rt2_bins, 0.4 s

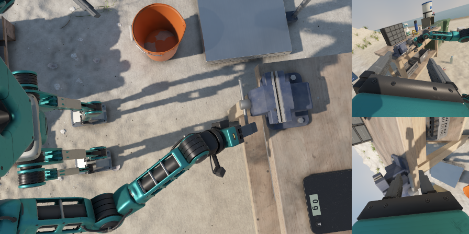R 697 -103 930, 79 19 -59, -60 1 -80, 44. L 363 262 1104, 65 -76 -7, -71 -57 -41, 94. Camera 484 -145 1831, 2 11 -99, 99 -13 0

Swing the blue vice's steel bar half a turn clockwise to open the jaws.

0 80 117 163 128 128 128 0 128 128 128 128 128 128 0
